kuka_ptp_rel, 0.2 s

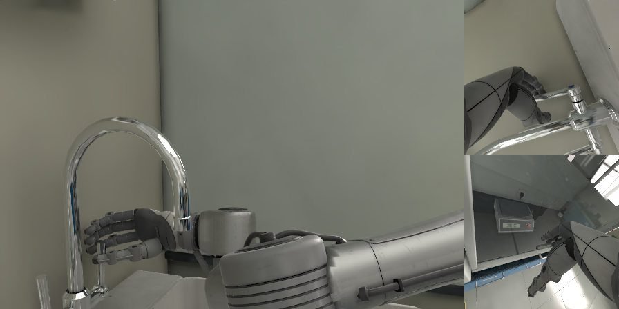R joints 116 85 -63 109 -79 97 -128, 454 -237 1263, 0 0 -100, 100 0 0, 104, tips 9 -10 133, 25 112 135, 7 113 135, -11 113 131. L joints 8 85 -28 109 -12 -76 30, 552 707 984, 2 98 -18, -99 0 -13, 40, tips 14 -23 134, 25 -79 136, 6 -79 135, -12 -79 131. Torso joints 624. Camera -223 847 1267, 88 -45 -15, -45 -89 0

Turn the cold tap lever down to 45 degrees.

R: PTP_REL {A1 0.13, A2 -0.07, A3 0.03, A4 -0.18, A5 0.04, A6 0.16, A7 -0.07}
L: PTP_REL {A1 -0.43, A2 1.24, A3 -0.73, A4 0.83, A5 0.26, A6 -0.38, A7 1.40}
L: GRIP(39.4)
SET_torso({t1 -1.3})
